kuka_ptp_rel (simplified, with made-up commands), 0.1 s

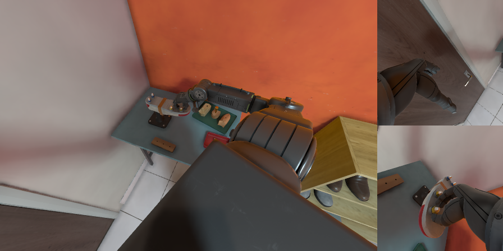R joints -12 61 1 102 59 -41 -15, 467 -426 961, 15 -13 -98, 92 38 9, 23, tips 13 21 104, 20 57 105, 5 57 105, -8 34 55, -18 33 50. L joints 16 147 -2 75 150 -81 -10, 367 434 1552, 0 0 -100, -100 0 0, 81, tips 13 10 103, 18 -89 104, 3 -89 105, -11 -90 102, -24 -88 86. Torso joints 863. Base. Head -50 54. Camera 99 -56 1523, 38 -44 -81, -76 -65 0

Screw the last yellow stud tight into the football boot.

R: PTP_REL {A1 -1.19, A2 -3.50, A3 1.28, A4 1.31, A5 -7.21, A6 1.11, A7 1.56}
R: GRIP(23.5)
L: PTP_REL {A1 -0.08, A2 0.00, A3 0.02, A4 -0.04, A5 0.00, A6 0.02, A7 0.00}
